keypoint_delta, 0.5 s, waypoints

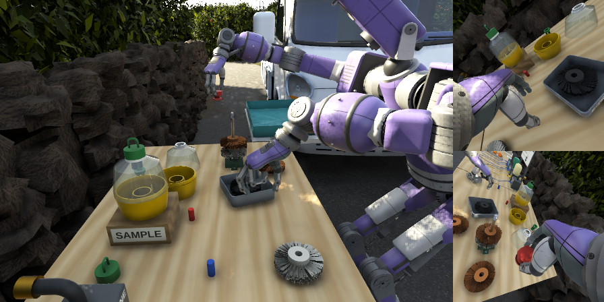R -49 208 1144, 0 100 0, -56 0 -83, 37, tips 14 19 124, 23 71 126, 5 71 125, -10 43 56. L 73 372 638, 0 100 0, 100 0 2, 60, tips 15 -9 125, 24 -84 126, 6 -84 126, -10 -40 66. Base. Camera 466, -2 38 92, 100 5 0

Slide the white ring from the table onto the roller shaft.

R500500500492499488508499512t504543483i498476493m500478491r500500500 L547506311501501499501501499t499499500i500500500m500500500r500500499 B500500500
